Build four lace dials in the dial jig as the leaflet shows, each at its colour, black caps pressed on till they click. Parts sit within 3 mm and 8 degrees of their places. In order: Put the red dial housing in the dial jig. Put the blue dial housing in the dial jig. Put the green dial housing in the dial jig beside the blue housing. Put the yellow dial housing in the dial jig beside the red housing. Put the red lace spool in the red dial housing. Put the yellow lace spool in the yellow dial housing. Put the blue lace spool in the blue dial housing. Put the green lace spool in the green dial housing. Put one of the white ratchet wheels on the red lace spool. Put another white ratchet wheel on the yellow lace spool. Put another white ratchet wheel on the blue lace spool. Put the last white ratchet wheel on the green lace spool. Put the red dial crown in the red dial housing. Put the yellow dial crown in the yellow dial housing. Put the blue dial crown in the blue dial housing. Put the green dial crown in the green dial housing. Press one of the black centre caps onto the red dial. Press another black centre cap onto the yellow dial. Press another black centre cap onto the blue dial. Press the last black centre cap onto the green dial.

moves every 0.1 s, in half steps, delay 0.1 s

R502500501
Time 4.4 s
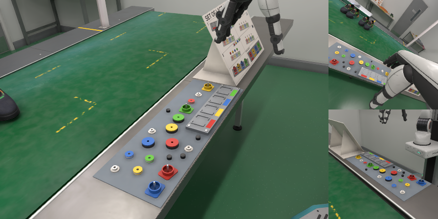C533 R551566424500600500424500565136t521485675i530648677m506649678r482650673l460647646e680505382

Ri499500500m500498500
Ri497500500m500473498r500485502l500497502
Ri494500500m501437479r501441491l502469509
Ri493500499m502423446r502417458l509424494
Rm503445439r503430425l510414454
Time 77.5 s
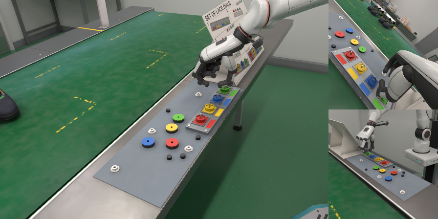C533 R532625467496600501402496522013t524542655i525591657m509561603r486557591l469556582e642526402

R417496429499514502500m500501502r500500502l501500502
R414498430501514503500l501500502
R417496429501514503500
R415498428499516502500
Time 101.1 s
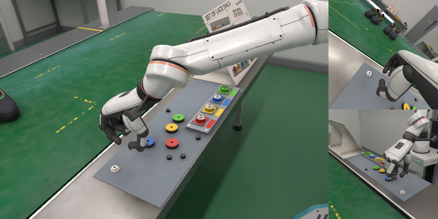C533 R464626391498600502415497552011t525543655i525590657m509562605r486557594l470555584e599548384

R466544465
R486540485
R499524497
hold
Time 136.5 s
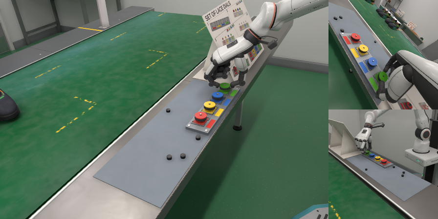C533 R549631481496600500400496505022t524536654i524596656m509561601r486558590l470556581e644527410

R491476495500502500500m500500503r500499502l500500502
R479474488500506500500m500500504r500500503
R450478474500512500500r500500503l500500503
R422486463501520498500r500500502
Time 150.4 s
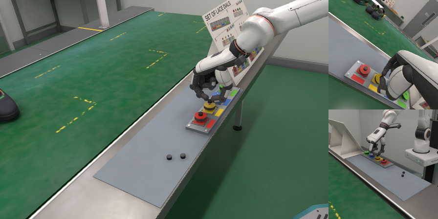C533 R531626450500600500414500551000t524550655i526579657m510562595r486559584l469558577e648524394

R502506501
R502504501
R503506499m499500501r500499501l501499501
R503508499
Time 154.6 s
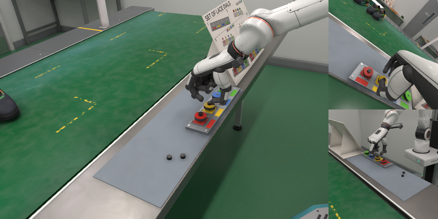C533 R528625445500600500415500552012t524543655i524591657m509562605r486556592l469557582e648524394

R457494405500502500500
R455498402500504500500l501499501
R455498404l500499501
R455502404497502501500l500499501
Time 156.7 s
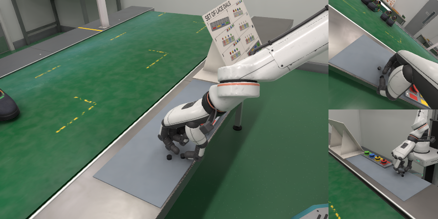C533 R506637396500600500418500557004t525548655i526585657m509562605r486557594l470555584e629528386

Rt500503500i500495500
Rt500504500i500495500
Rt500504500i500494500
Rt500500499i500499499
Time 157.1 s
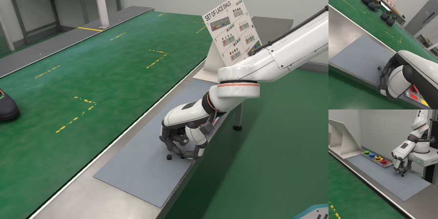C533 R506637396500600500418500557000t524550655i526580657m509562605r486557594l470555584e629528386

Rt501502498i501497498m500500498r499500498l500500499
R502498501t501504497i501497497m500499495r500500496l501501496
R502492501t501505498i501496498r500500496
R502484501m500500495r500500496l501501496
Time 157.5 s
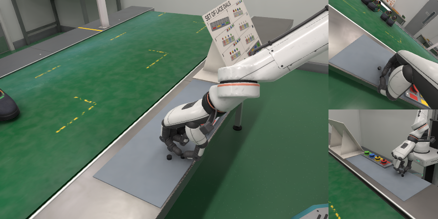C533 R506637396500600500418500557000t524550655i526579657m509561602r486557591l470556582e630528386

R504466506m500500495r500500496l501501497
R508448513r500500496l501501497
R518442534m500500496r500501496l500501497
R528448554498498499500m500500496r500501496l500501497
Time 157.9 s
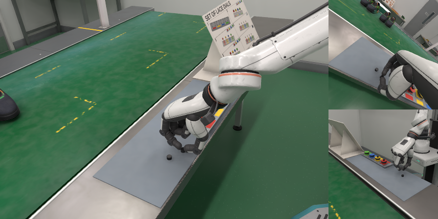C533 R507629398499600500418499557000t524550655i526579657m509561596r486557586l470557578e635527387

R538462574
R545478585500498500500m500501497r499501497l500501497
R547490590
R548494593501498498500
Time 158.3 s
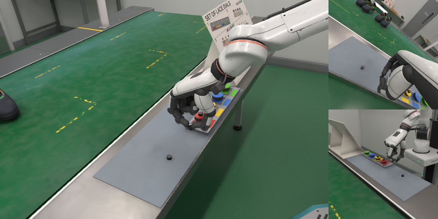C533 R515622415500600500417500556000t524550655i526579657m509562592r486558582l469559574e644524390

R547498590501496498500m500501499r500502499
R547500592
R547498592502498501500
R549498591
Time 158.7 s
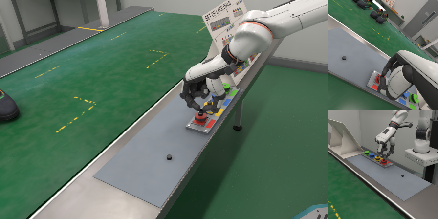C533 R524622435500600499416501554000t524550655i526579657m509563591r486560581l469559573e649524392

R549498591502498501500
R547500590
R546504588503498499500
R543508583
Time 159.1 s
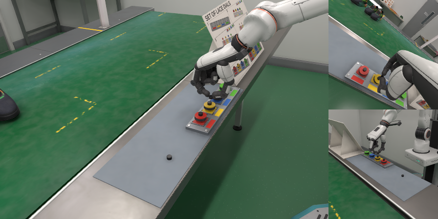C533 R534622454500600499415500552000t524550655i526579657m509563591r486560581l469559573e650524394

R532514562
R520520534
R508514513
hold
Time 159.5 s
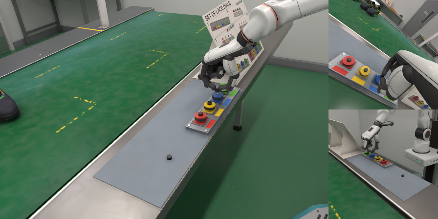C533 R540625465500600499414500552000t524550655i526579657m509563591r486560581l469559573e649524396

R503498499
hold
hold
R503500499
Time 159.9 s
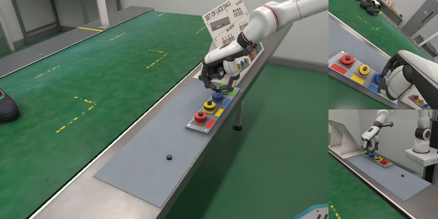C533 R540626466500600500415500552000t524550655i526579657m509563591r486560581l469559573e649524396

R503502499
R503504499
R503504499
R500506500
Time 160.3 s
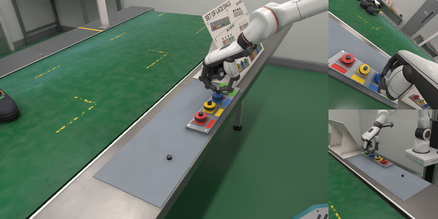C533 R540627466500600500415500552000t524550655i526579657m509563591r486560581l469559573e649524396

R500506500
R502510501
R503512499
R503516499
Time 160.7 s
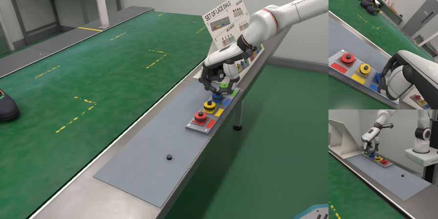C533 R540628466500600501415500552000t524550655i526579656m509563591r486560581l469559573e648524397

R503520499
R503524499
R503528499
R504532499
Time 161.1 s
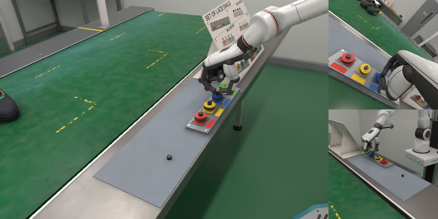C533 R540629466499600501415499552000t524549653i527579655m509563591r486560581l469559573e648524397

R505532498
R505532498t501505500m500500501r500500501l501500501
R503530497
R503522497
R505512498
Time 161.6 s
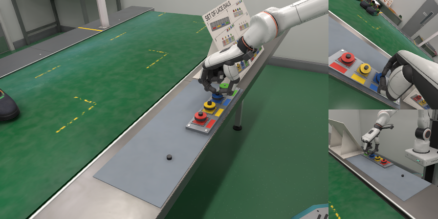C533 R540629466499600501415499552001t524549653i527579655m509563591r486560582l470559574e648524397

R505504498
R503500499
R503500499
hold
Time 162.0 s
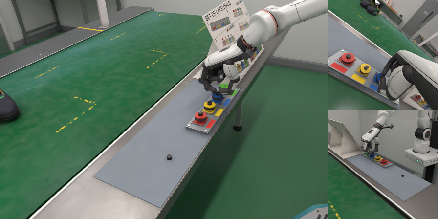C533 R540629466500600500415500552000t524550654i527579656m509563591r486560582l470559574e648524397

hold
R503498499
R503494499
hold
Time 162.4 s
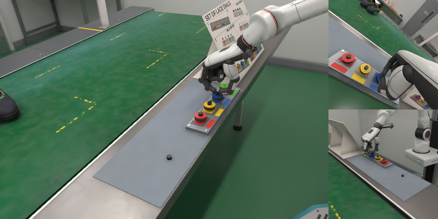C533 R540628466500600500415500552000t524550655i527579656m509563591r486560582l470559574e648524397

hold
hold
R502500501t500502499i500498499
R502502501t500500499i500499500
Rt500499500i500501500
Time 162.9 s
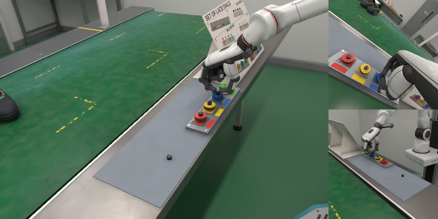C533 R540628466500600500415500552000t524550655i526579656m509563591r486560582l470559574e648524397

Rt500498500i500502500
R503500499t500497500i500503500
Rt500496500i500503500
Rt500492500i498510500m500499505r500498503l500499502
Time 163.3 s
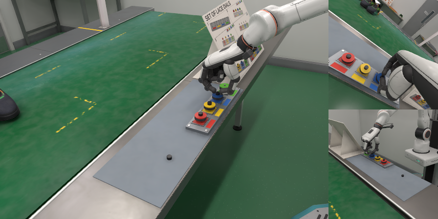C533 R540629466500600500415500552003t524547655i526581656m509563592r486560582l470559574e648524397

Ri498511500m500499508r500496505
Rt500496500m500499510r500498509l501496505
Rm500500508l501497505
Rr500501505l501497504
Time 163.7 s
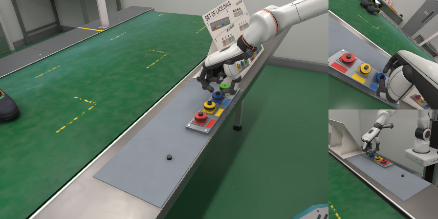C533 R540629466500600500415500552015t524541655i524592656m509562601r486557589l470556578e648524397

R501498498t500503500i500498500m500500503r500500503l500500503
R495488490l500500502
R487478476l500500502
R471478450l500500502
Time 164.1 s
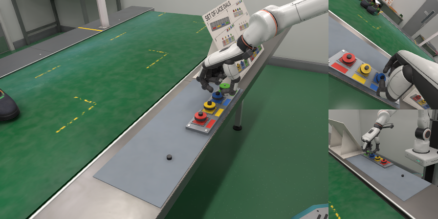C533 R539627464500600500415500552012t524543655i524591657m509562605r486557593l470555582e649524396

R456486426500498500500i500499500
R446492412l500501502
R446496412
R444498411
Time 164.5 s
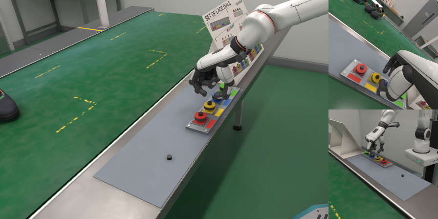C533 R529625448501600501414500552011t524544655i525590657m509562605r486557593l469555584e647524394

R442498410
R443500408
R446500412
R448498412
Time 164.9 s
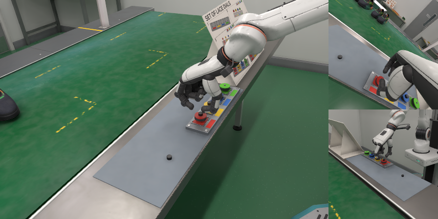C533 R517625429501600501414500552011t524544655i525590657m509562605r486557593l469555585e641525392

R445498409
R445502413
R444508411
R450520417
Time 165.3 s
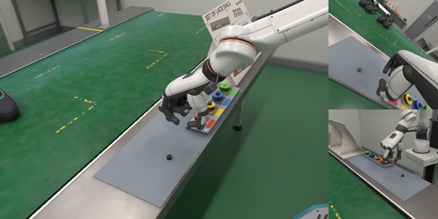C533 R506625411501600501414500552011t524544655i525590657m509562605r486557593l469555585e634527390

R458532431
R471542454
R486542478
R498524495
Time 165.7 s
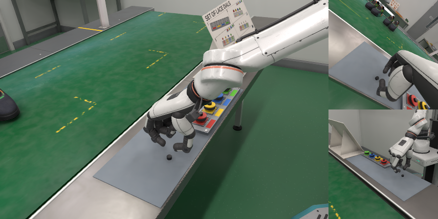C533 R496633396501600501414500552011t524544655i525590657m509562605r486557593l469555585e623531386

R502506501
hold
hold
hold
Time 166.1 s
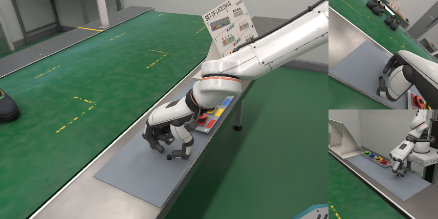C533 R496635395500600500414500552011t524544655i525590657m509562605r486557593l469555585e623531386

hold
R503504499t501504500i501495500
R503510499
R502510501i500495500
R502504501t500503500i500495500
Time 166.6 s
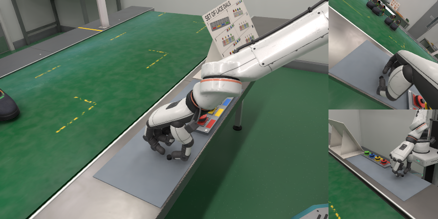C533 R496637395500600500414500551006t525547655i525586657m509562605r486557593l469555585e622532386

Ri501495500
Rt500503500i501495500
Rt500503500i501495500
Rt500504500i500495500
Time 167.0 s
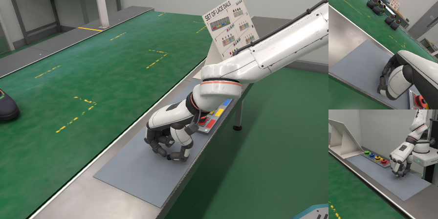C533 R496637395500600500414500552000t525550655i526581657m509562605r486557593l469555585e622532386

Rt500499500i500498500
Rt500502498i500498498m500500499l501500499
Rt501504497i501496497m500500496r500500496l501501496
Rm500500495
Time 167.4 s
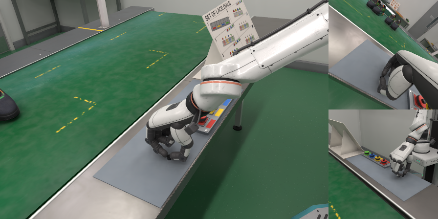C533 R496637395500600500414500552000t524550655i526579657m509562604r486557593l470555584e622532386

R502492501t501505498i501495498m500500495r500500496l501501496
R504484501m500500495r500500496l501501496
R504464506499498502500m500500496r500500496
R510448514500494500500m500500496r499501496l500500497
